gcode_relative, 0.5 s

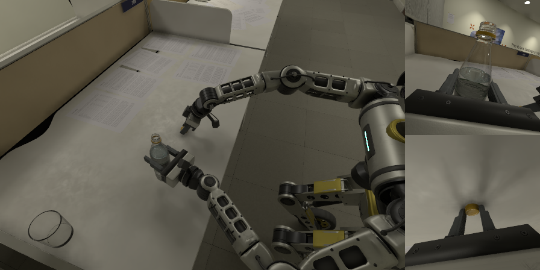R 699 -51 765, 48 6 -87, -12 99 0, 30. L 704 171 869, 97 -25 7, -25 -97 0, 57. Camera 420 523 1442, 21 -63 -75, -94 -34 1

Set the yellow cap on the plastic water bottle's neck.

T1 G91 G1 X-18.1 Y-1.2 Z70.1 A0.1 B0.0 C-2.3 S18.0
T2 G91 G1 X-10.5 Y-16.2 Z18.7 A0.0 B0.3 C-2.4 S52.2
